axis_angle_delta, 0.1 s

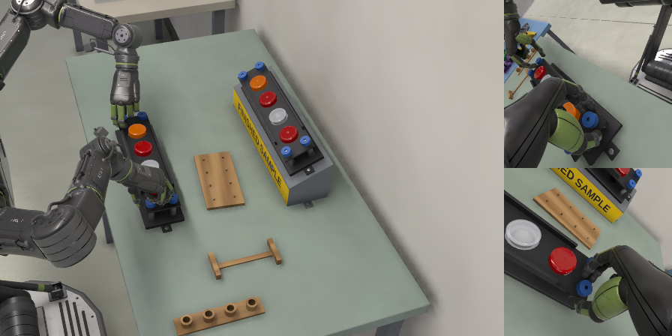R 411 -164 75, 0 0 -100, 100 -1 0, 33, tips 15 22 124, 23 71 125, 6 71 126, -10 39 64, -21 39 59. L 415 167 72, 1 0 -100, 38 93 1, 33, tips 15 -22 124, 24 -70 125, 6 -70 126, -10 -40 64, -21 -38 58. Base. Camera 211 -1257 1261, 28 66 -70, 94 -35 5

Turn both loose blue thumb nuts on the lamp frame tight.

right position: 0.0 -0.1 -0.1; rotation: 0.00 0.00 1.00 22.5; gripper: 3.3; thumb: 0.0 0.0 0.0; index: 0.0 0.0 0.0; middle: 0.0 0.0 0.0; ring: 0.0 0.1 0.1; little: 0.0 0.1 0.0
left position: 0.0 0.0 0.0; rotation: -0.02 0.01 1.00 21.0; thumb: 0.0 0.0 0.0; index: 0.0 -0.1 0.0; middle: 0.0 0.0 0.0; ring: 0.0 0.0 0.2; little: 0.0 -0.1 0.1
base: 0.0 0.0 0.0
